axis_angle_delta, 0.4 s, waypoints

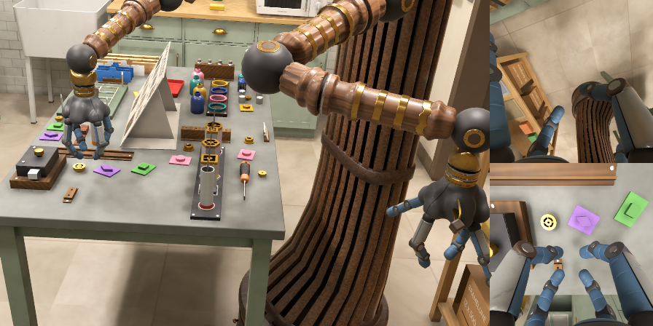R 807 -87 107, 0 0 -100, -41 91 0, 47, tips 0 -33 178, 33 0 178, 0 33 178, -32 0 179. L 208 738 208, 0 0 -100, 99 11 0, 45, tips 0 33 179, 145 0 158, 0 -32 179, -146 0 158. Base. Camera 928 1402 872, -34 -81 -48, -93 35 6

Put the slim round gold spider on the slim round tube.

right position: 3.1 -7.8 -5.7; rotation: -0.40 -0.90 -0.17 0.5; gripper: 4.8; thumb: 0.0 0.0 0.0; index: 0.1 0.0 0.0; middle: 0.0 0.1 0.0; ring: -0.1 0.0 -0.1
left position: 0.0 0.0 0.0; gripper: 4.5; thumb: 0.0 0.0 0.0; index: -0.1 0.0 0.1; middle: 0.0 0.0 0.0; ring: 0.0 0.0 0.0
base: 0.0 0.0 0.0
